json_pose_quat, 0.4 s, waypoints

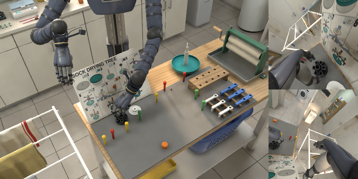R 547 -241 1195, 0 0 -100, 100 0 0, 96, tips 15 -12 123, 21 106 124, 4 106 125, -13 107 122, -28 104 102. L 596 -20 943, -1 0 -100, -45 89 0, 59, tips 15 -10 124, 24 -83 126, 7 -84 125, -9 -40 66, -21 -39 59. Base. Camera 1489 -5 1984, -71 5 -71, 12 99 -5
{"right": {"position": [0.547, -0.241, 1.195], "rotation": [0.000, -0.707, -0.707, 0.001], "gripper": 0.096, "thumb": [0.015, -0.012, 0.123], "index": [0.021, 0.106, 0.124], "middle": [0.004, 0.106, 0.125], "ring": [-0.013, 0.107, 0.122], "little": [-0.028, 0.104, 0.102]}, "left": {"position": [0.596, -0.020, 0.943], "rotation": [0.005, 0.233, -0.972, -0.001], "gripper": 0.059, "thumb": [0.015, -0.010, 0.124], "index": [0.024, -0.083, 0.126], "middle": [0.007, -0.084, 0.125], "ring": [-0.009, -0.040, 0.066], "little": [-0.021, -0.039, 0.059]}, "base": [0.000, 0.000, 0.000]}

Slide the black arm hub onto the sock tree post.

{"right": {"position": [0.546, -0.240, 1.195]}, "left": {"position": [0.603, -0.029, 0.935], "rotation": [-0.002, 0.236, -0.972, -0.001], "index": [0.024, -0.084, 0.126], "ring": [-0.010, -0.040, 0.065]}}
